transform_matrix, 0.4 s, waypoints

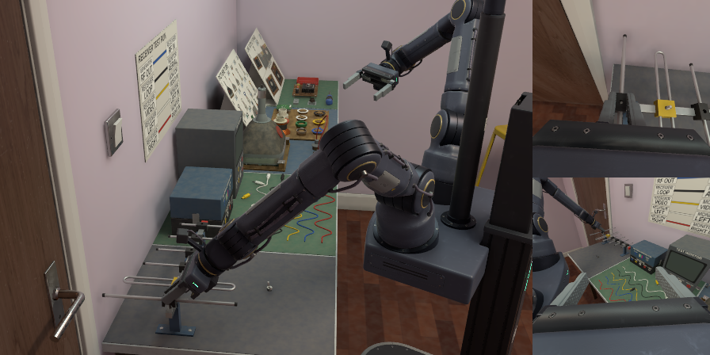R 384 -280 358, 24 93 -28, 97 -23 7, 110. L 429 613 127, 64 31 -71, 44 -90 0, 17. Base. Camera -321 1420 958, 47 -76 -45, -85 -53 1
right matrix: -0.001 0.971 0.241 0.384 0.292 -0.230 0.928 -0.280 0.956 0.071 -0.283 0.358; gripper: 0.110
left matrix: 0.637 0.436 0.636 0.429 0.311 -0.900 0.305 0.613 0.705 0.003 -0.709 0.127; gripper: 0.017
base: 0.000 0.000 0.000

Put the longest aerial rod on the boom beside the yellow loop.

right matrix: -0.002 0.971 0.241 0.384 0.292 -0.230 0.928 -0.280 0.957 0.072 -0.283 0.358
left matrix: 0.636 0.436 0.636 0.429 0.310 -0.900 0.307 0.613 0.706 0.002 -0.708 0.117; gripper: 0.000
